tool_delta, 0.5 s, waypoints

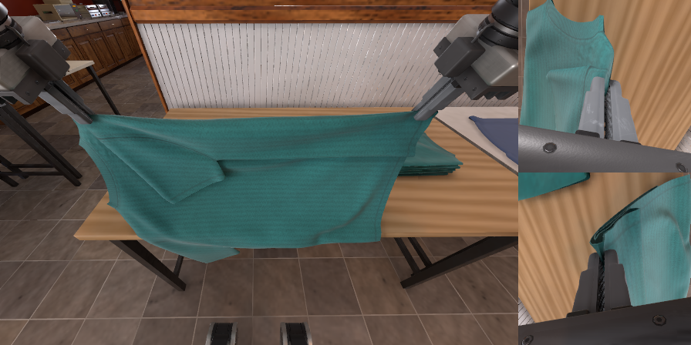R 298 149 307, -1 95 32, 2 32 -95, 3. L -313 150 296, -1 95 32, -1 -32 95, 4. Base. Head 0 45. Camera 1254, 0 71 71, 100 0 0

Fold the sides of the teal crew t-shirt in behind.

R501499502500500500497 L500500500500500500496 B500500500
